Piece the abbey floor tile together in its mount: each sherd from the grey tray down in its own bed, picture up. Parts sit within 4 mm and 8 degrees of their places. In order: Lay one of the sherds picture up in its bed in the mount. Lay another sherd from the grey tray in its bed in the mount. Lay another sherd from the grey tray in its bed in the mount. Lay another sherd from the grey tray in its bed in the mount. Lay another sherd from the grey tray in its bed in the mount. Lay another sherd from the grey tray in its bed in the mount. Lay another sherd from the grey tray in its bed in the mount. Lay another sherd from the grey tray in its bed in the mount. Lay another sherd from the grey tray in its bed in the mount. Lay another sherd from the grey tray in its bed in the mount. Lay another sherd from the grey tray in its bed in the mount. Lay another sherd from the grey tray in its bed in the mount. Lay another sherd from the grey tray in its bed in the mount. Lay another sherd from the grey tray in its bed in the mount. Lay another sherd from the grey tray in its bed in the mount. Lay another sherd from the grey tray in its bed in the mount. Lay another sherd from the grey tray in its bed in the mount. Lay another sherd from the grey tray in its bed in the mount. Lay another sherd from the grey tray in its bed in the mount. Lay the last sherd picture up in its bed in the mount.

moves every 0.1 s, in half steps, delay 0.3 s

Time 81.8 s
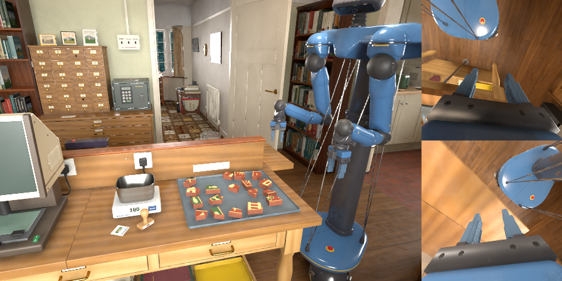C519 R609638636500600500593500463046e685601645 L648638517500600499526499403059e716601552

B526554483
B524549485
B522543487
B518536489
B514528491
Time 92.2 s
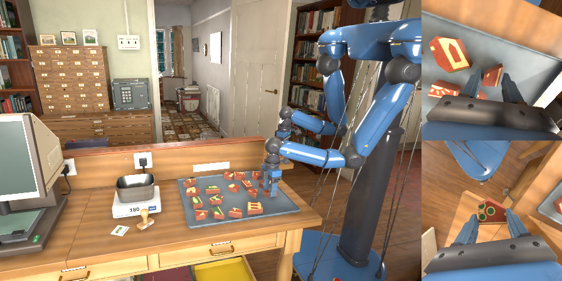C519 R603637589500600500438500422060e680601589 L568654505500600499535500406046e646602489

L500498500500500500460
hold
L500500500500500500460
L500500500500500500490
L500498500500500500490
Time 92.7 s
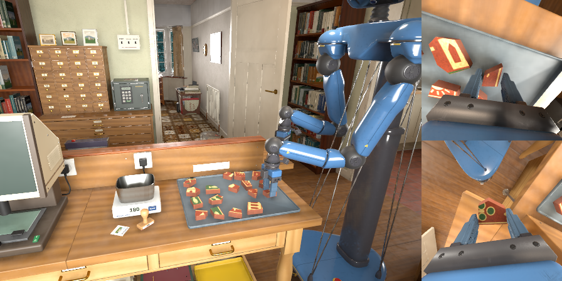C519 R604637589500600500438500422060e680601589 L568654505500600499534500406037e646602489

L500492500500500500490
L500478500
L503452498
L512430493500504500500
L537438477501516502500
L566458458502528503500
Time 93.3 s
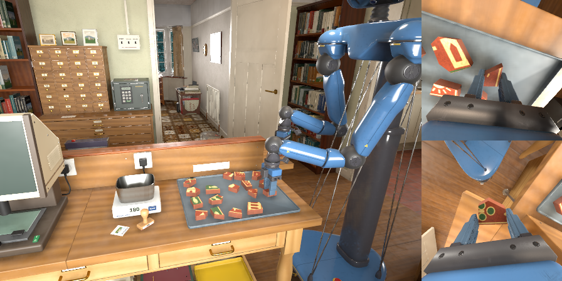C519 R603637589500600500438500422060e680601589 L568651505500600499534500406033e646602489

L586478445500540504500
L596490437497548504500
L599496435497552502500
L599498435496552500500
L599498435496552497500
